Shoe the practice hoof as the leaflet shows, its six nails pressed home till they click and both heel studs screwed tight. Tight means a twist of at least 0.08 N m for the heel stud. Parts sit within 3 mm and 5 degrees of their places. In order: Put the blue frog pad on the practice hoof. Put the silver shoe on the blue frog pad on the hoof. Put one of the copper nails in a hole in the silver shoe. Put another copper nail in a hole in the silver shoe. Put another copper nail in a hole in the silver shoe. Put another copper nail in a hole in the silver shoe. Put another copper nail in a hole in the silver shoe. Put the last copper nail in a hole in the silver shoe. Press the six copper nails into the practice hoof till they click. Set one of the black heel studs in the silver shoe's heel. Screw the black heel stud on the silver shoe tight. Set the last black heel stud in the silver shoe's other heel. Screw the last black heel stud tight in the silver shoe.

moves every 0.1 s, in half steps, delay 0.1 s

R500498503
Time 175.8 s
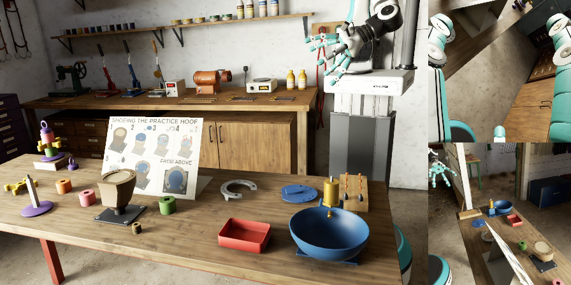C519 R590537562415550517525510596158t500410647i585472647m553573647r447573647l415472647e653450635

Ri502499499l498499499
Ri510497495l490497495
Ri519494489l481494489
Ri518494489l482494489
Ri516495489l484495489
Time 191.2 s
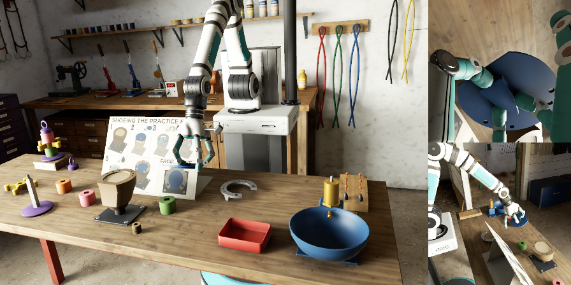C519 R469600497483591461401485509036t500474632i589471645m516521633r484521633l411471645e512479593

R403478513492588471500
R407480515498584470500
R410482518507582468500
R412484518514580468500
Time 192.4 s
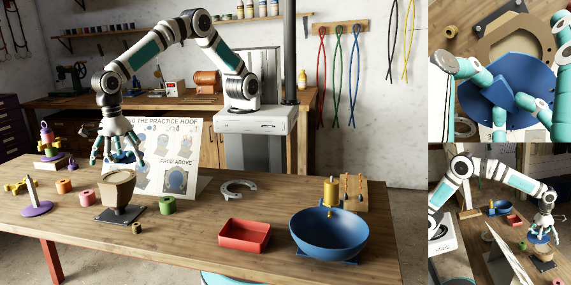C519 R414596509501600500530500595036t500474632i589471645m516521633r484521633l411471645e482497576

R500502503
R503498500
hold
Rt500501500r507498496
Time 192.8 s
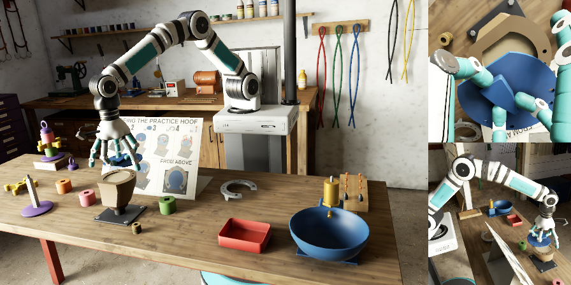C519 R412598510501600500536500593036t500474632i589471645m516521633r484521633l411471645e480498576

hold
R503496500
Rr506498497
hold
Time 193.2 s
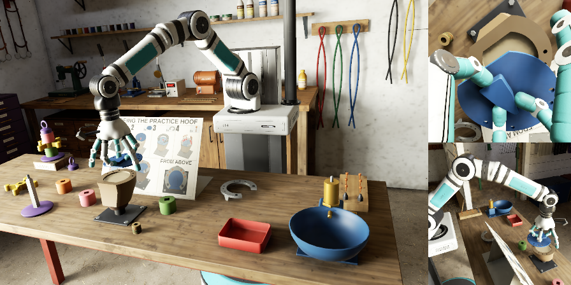C519 R413598510501600500535500594037t500474633i589471645m516521633r484521633l411471645e480498576

hold
R487512495
R470528489
R467538489501500502500r507498497
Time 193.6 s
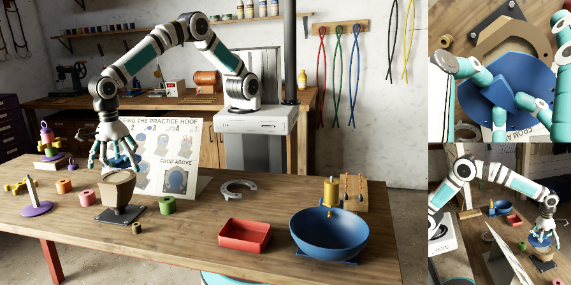C519 R411600509501600500535500594037t500474633i589471645m516521633r484521633l411471645e480499575

R473540490
R484534494
R494526502
R500516503
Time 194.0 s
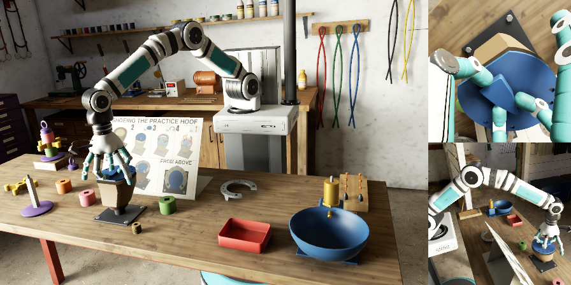C519 R405608507500600501535499594037t500474633i589471645m516521633r484521633l411471645e474506571

R501512502
hold
R501502502r506498497
R501500502
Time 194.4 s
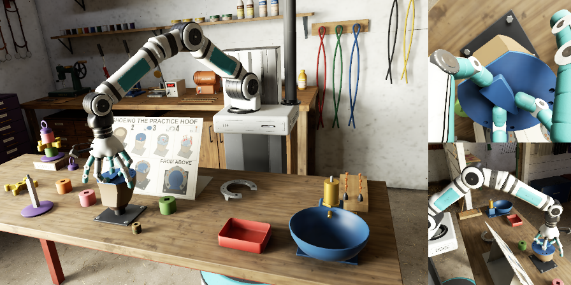C519 R405611507500600500535500594037t500474633i589471645m516521633r484521633l411471645e474507571

hold
Rm495498498r505498498
Rt500501500m498499500r502499500
Rt500499500m500501500r500501500
hold
Rt500498500m501501500r499501500
Rm501501500r499501500
Rt500496500m502503500r498503500
Rt500495500m503504500r497504500
Rt500495500m503504500r497504500
Rm501502500r498504500
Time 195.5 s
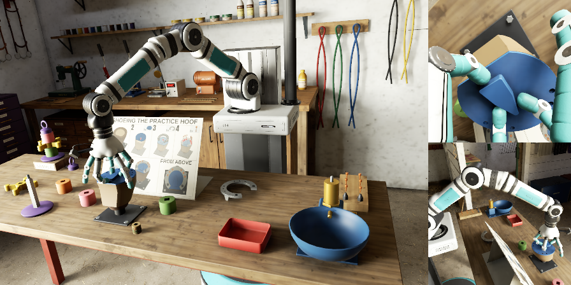C519 R405611507500600500535500594046t500469632i589471645m518524632r482525632l411471645e474507571

R501494502
R501474502r500500501
R501452502t500501500i508498496r501498500l492497496
R501446502t500502500i515495491r501498500l485495491
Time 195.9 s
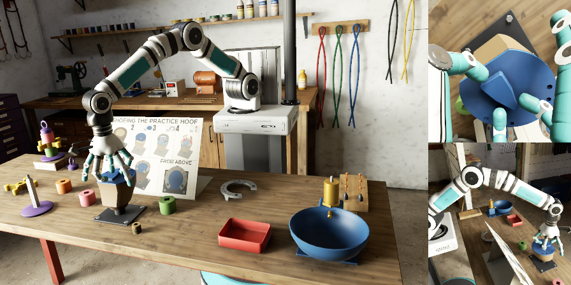C519 R405607507500600500535500594050t500467632i589471645m519526632r480527633l411471645e474506571

R501454502i518494488l484495490
R501474502i514496490l486496490
Ri510497493l491497493
Ri506498495l493498495
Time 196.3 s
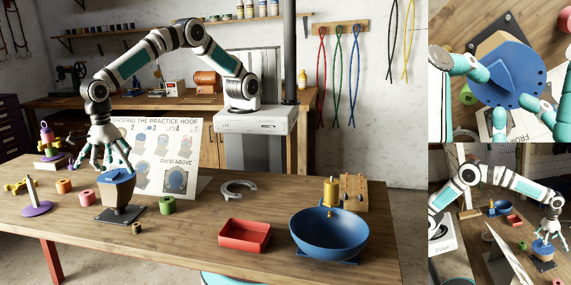C519 R406600507500600500535500594047t500468632i608465633m519526632r481526633l393465634e476504573

hold
hold
Rt500493506i498501502m504505506r496506506l503501503
Rt500476514i490503507m514520514r486520514l511503508
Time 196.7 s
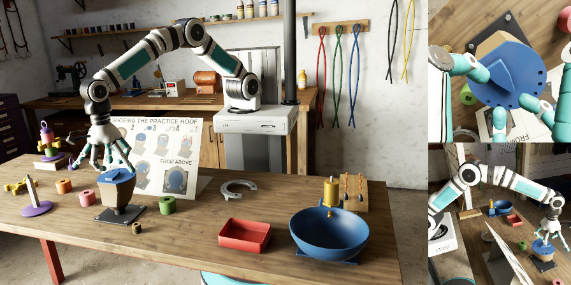C519 R405600507500600500535500594048t500468633i610464631m519526633r481526633l389464631e476504573

Rt500458515i481506512m524533515r476533515l520506513
Rt500455507i479507512m528539507r472539507l522507512
Rt500470501i485505508m519526501r481526501l515505508
Rt500482498m511515498r489515498
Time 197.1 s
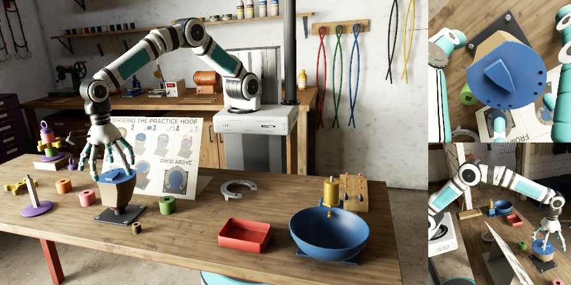C519 R405600507500600500535500594140t500422649i591470644m546563649r454563649l410471644e476504573

Rr496506498
Rt500496499m502503499
R503496500498496501500t500505499i498501500m499499499r500500499l502501500
R519484496498486501500t500506500i495502500m497496500r503496500l505502500
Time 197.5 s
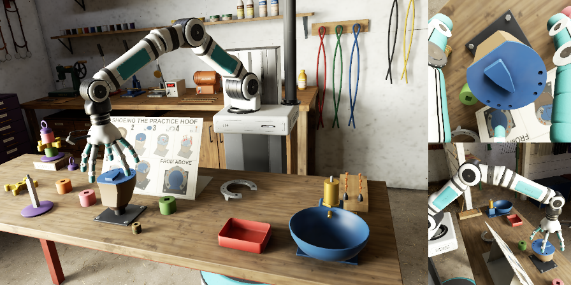C519 R405600507500600500535500594158t500410647i586472647m553572647r448572647l414472647e476504573

R542472490497472502500i492503500l508503500
R572470483493450510500t500503500i496501500m497496500r503496500l504501500
R595474481486434518500i496501500m498497500r502497500l504501500
R604478484481428526500t500502500i497501500m498497500r502497500l503501500
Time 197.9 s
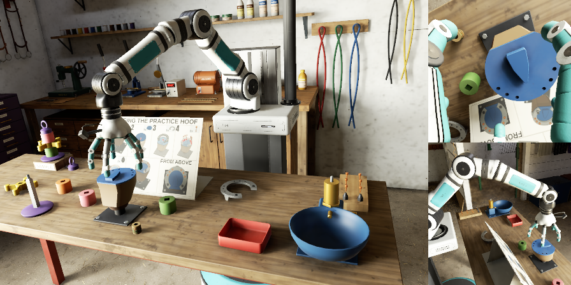C519 R416595503495600495507505600150t500417647i578475647m549567647r451567647l421475647e483497575

R602484488479426530500t500502500
R601490494479426532500t500500501m499499500
R602494501483426534500t500504501i493502501m495494501r504494501l507502501
R607496509492422533500t500502500i500500499m500500499r500499500l500500499
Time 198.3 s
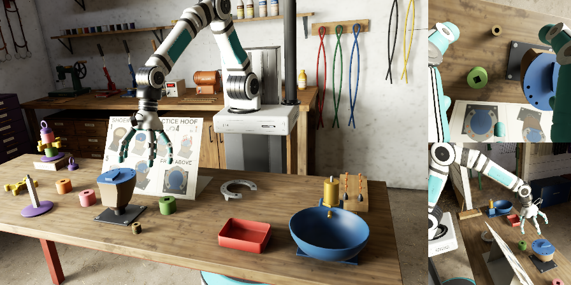C519 R439592500480594473451514586145t500419647i575476647m547564647r453565647l425476647e501483587

R612500516502418530500t500502500i497501501m498498501r502497501l503501501
R614506522508414529500t500499499i503499499m502502499r499502499l497499499
R613510530513412528500r499502499
R608514541517414524500
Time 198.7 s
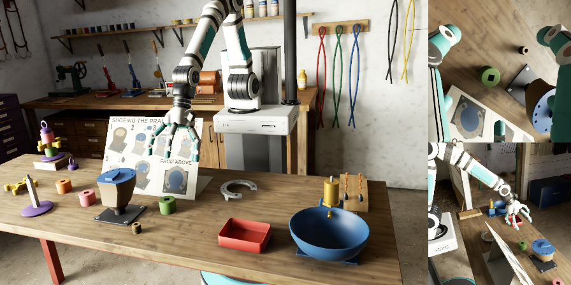C519 R463593503479590462408495539140t500421647i574476647m546563647r454563647l426476647e513477599

R603518547522416521500
R594522549531422512500m500501500
R584528548540428504500
R576534551543430499500
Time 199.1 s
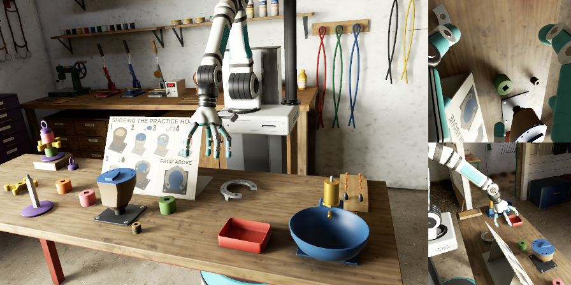C519 R485597513488594469405481477143t500420647i575476646m547564647r453564647l425476646e520475608

R571542555544430496500
R569556559539432497500
R565570560529436496500
R552580552518450497500
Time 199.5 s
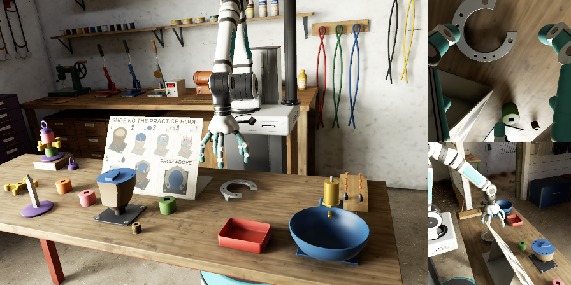C519 R502608526498600495430495428143t500420647i575476646m547565647r453564647l425476646e520476603

R534582537508464497500
R516566523502480499500
R505546511
R501522504499498498500
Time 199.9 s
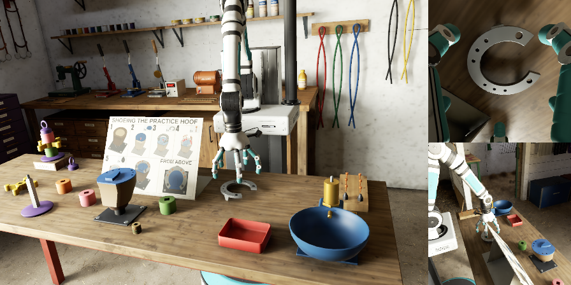C519 R508624533500600500449500414143t500420647i575476646m547565647r453564647l425476646e519479592

hold
hold
R498498501
hold
Rt500497500i503499500m502502500r498503500l497499500
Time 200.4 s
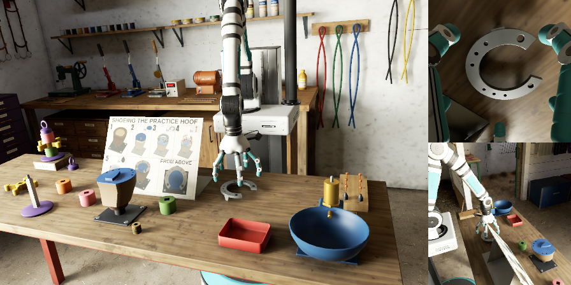C519 R508626533500600500449500414143t500420647i575476646m547565647r453564647l425476646e518480589

Rt500494500i507498500m504505500r496505500l493498500
Rt500493500i508497500m505506500r495506500l492497500
Rt500495500m503504500r497504500
hold
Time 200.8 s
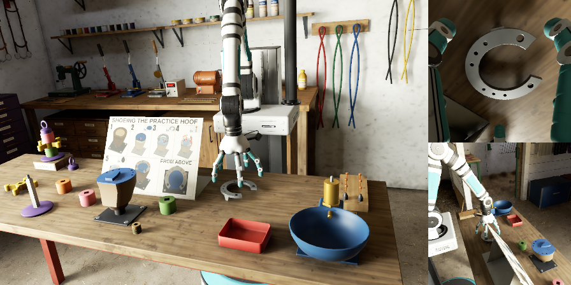C519 R508626533500600500449500414158t500413647i583473646m551570646r449570646l417473646e518480589

hold
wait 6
R497500502
hold
hold
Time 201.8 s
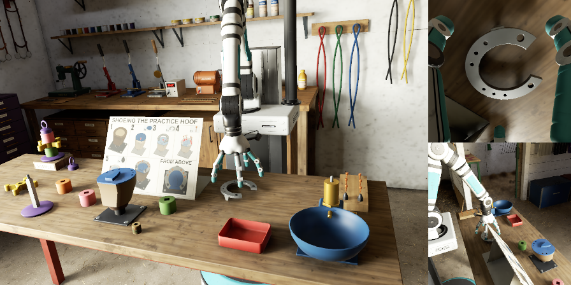C519 R508626533500600500449500414158t500412647i584473646m552571646r448571646l416472646e518480589

hold
R496518501500502500500
R494536499
R496544498
R497542500
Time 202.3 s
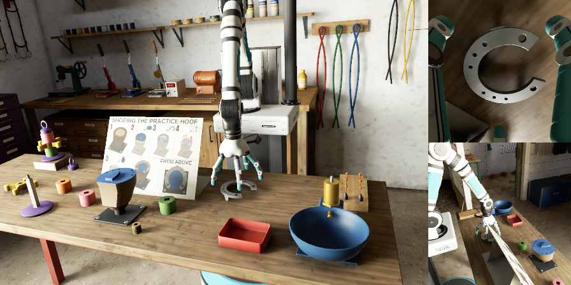C519 R508630532500600500449500414158t500412647i584473646m552571646r448571646l416472646e517481585

R498538501
R498530501
hold
R498502504
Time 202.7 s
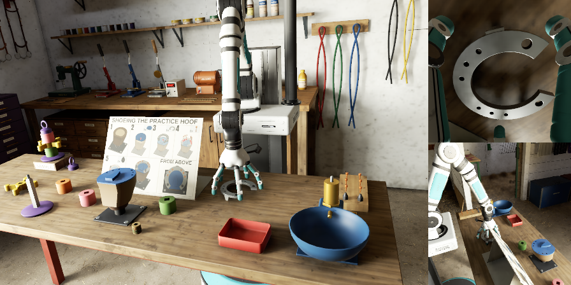C519 R507639532500600500449500414158t500412647i584473646m552571646r448571646l416472646e516485576

hold
Rt500504500i496501500m498497500r502497500l504502500
Rt500508500i493503500m496494500r504494500l507503500
Rt500510500i491503500m494492500r506492500l509503500
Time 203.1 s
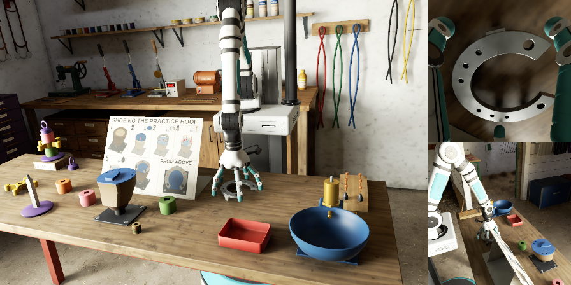C519 R507639532500600500449500414155t500415647i581473647m550569647r449569647l419474647e515485576

Rt500510500i490503500m494492500r506492500l510503500
Rt500507500i501500500m501501500r506492500l510503500
Rt500505500m502502500r506492500l510503500
Rt500505500r503496500l505502500
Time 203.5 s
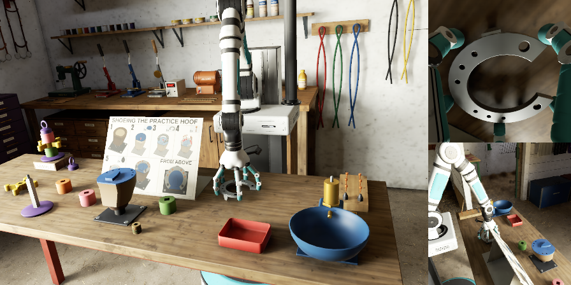C519 R507639532500600500449500414135t500426647i576475646m547565646r457559647l431478647e516485576

Rt500506500i501500500r503496500l505502500
Ri498500500m499499500r501500500l501500500
Rt500499501i490503502m494492502r505493501l509503501
Rt500506501i480507503m488483503r511483500l519506500
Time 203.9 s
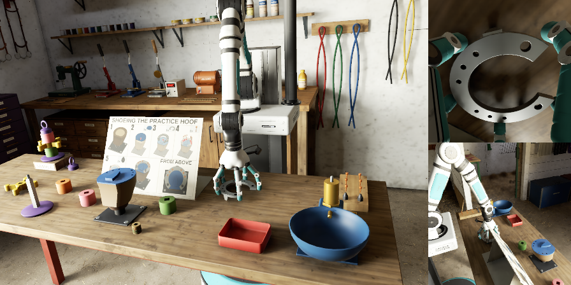C519 R507639532500600500449500414131t500431647i577475646m547566646r459557647l434479646e515485576

Rt500514501i471510502m482475502r517475498l528509498
Rt500515500m484478502r516477498
Rr516479498l526510498
R500500503
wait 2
R497480500
R496460491500502500500
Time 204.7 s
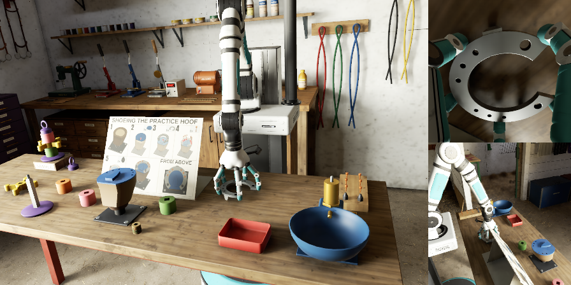C519 R507639532500600500449500414126t500431648i574475647m545562647r461554647l436478647e515485576

R484450464498506501500
R473450438496510501500
R461452415491514501500
R454452405485516503500
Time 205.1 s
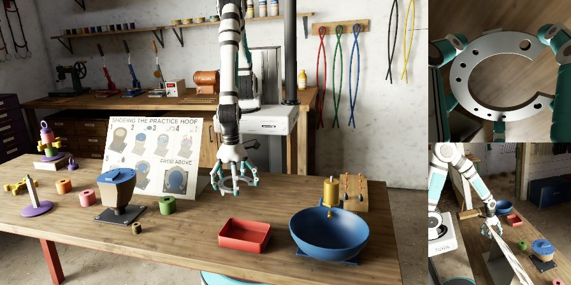C519 R504631524500600499445499416126t500431648i574475647m545562647r461554647l437479647e516483580

R447452405476518505500
R443452410467520506500i473510502m485478502r515478498
R436452418461522508500
R427452425459524507500
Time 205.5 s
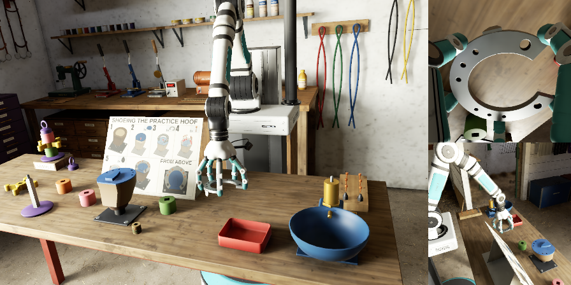C519 R493621503496598483434484426126t500431648i574475647m545562647r460553647l437479647e513484580

R416450434465526506500
R406450447477530502500
R397450466490532497500
R391450485501534494500
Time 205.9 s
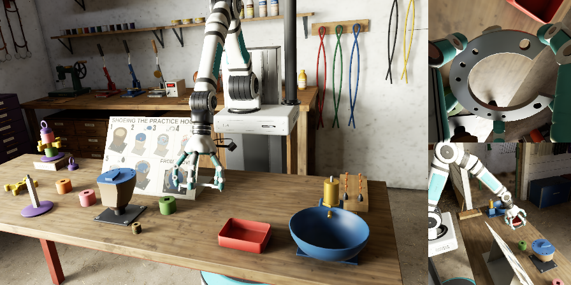C519 R475611487486592462422466447125t500431648i574474647m545562648r460553647l437478647e510484581

R389454506512536489500m486479502
R389458523523536484500
R391460541528536480500
R395466553529534479500
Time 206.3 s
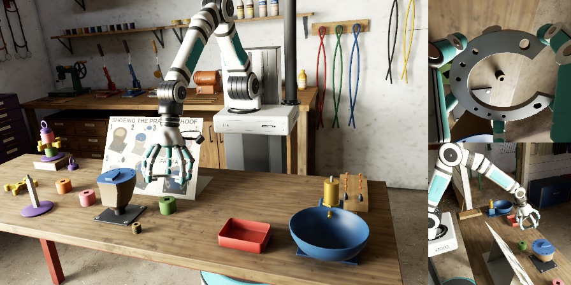C519 R451602488486595474408478467125t500431648i574474647m545562648r460553647l437478647e502487579

R401472564526534481500
R405478570521534485500
R415484570516530488500
R429490566510526493500i472510502m487478501
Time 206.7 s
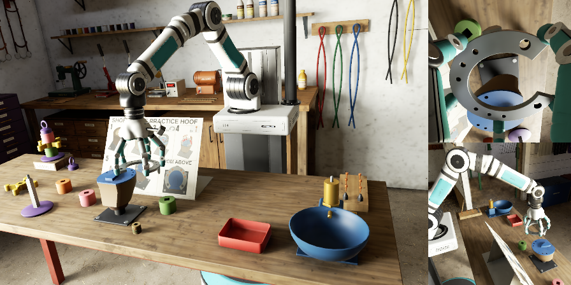C519 R429596501497600495401496490126t500431648i574474647m545562648r460553647l437478647e490492577

R450500548505520497500
R472506533502512499500
R489504515
R496498505
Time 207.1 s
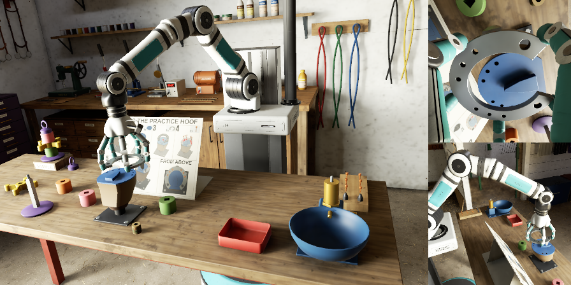C519 R418597512501600500400501505125t500431648i574474647m546561648r460553647l437479647e484494578

R501496502
hold
R498498501
R485504503
R469512505500502500500
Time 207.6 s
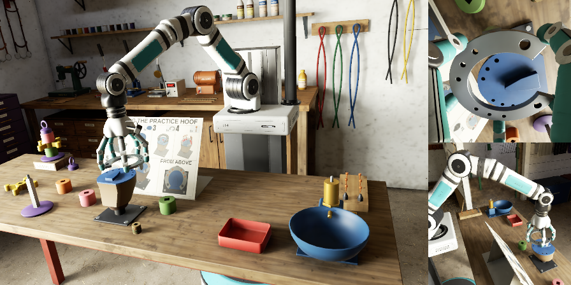C519 R417597512500600500400500505125t500431648i574474647m546561648r460553647l437479647e484494578

R460518506
R463520507l525508498
R475522506
R490520503
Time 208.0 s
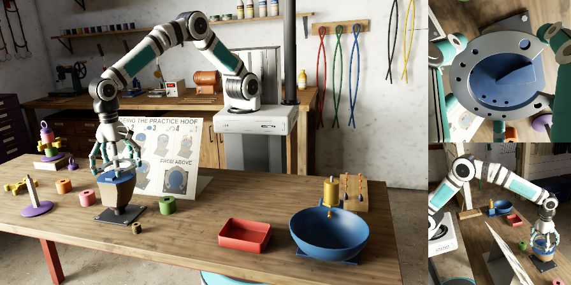C519 R409601513500600500400500506125t500430648i574474647m546561648r460553647l437478647e478499577

R500518503
R501512502
R501512502
R501510502
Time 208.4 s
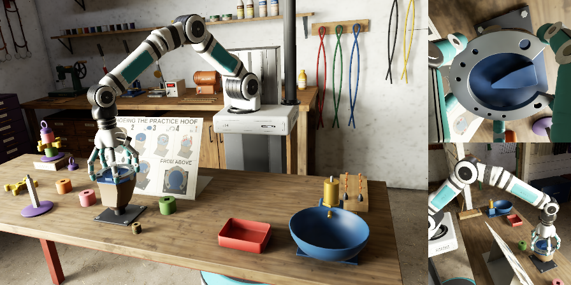C519 R407606513500600500400500506125t500430648i574474647m545561648r460553647l437478647e477501576

R504506502
hold
hold
R501500502
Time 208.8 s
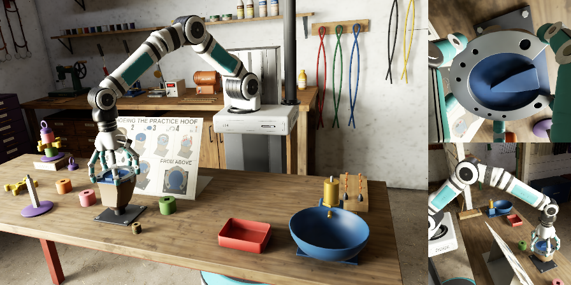C519 R408608513500600500400500506125t500430648i574474647m546561648r461553647l438478647e476502575

R501496502500500500500
hold
hold
hold
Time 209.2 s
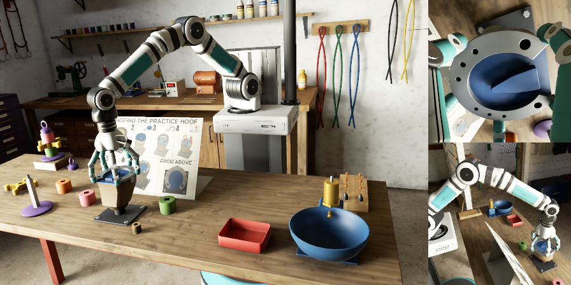C519 R408608513501600501400501506125t500430648i574474647m546561648r461553647l438478647e476502575

R501496502500500500500
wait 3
Rt500513500i474510502m488481501r514480498l524507498
R501498502t500507500i487505502m494491501r507490500l512503500
Rt500499500i500500501m500500501r500501500l500500501
Ri501500500m500501500l499500500
Rr500501500
Rt500499500m501500500r499500500l499500500
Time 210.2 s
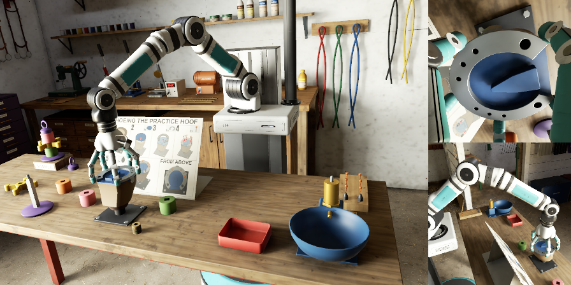C519 R408608513501600501400501506130t500428648i576473647m547563647r459555647l436478647e476502575

Ri501500500m501501500r499501500
Rt500494500i505498500m503504500r496505500l495498500
Rt500490500i510498500m505507500r493511500l486496500
Rt500490500i507499500m504507500r493511500l485496500
Rt500494499r495508499l490498500
hold
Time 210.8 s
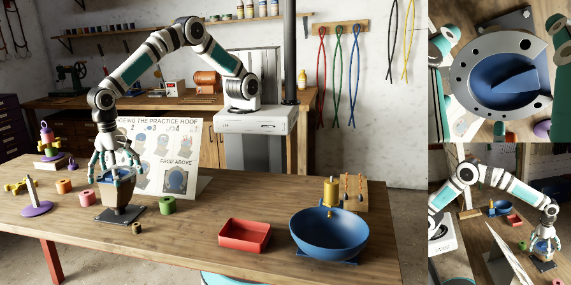C519 R408608513501600501400501506150t500419648i586471647m552571647r453564648l423474647e476502575

Ri499501500m499499500
R501486502498500501500i498501500
R501468502i500501500l499500500
R506448501498500501500t500504500i498501500m499499500r502497500l503501500
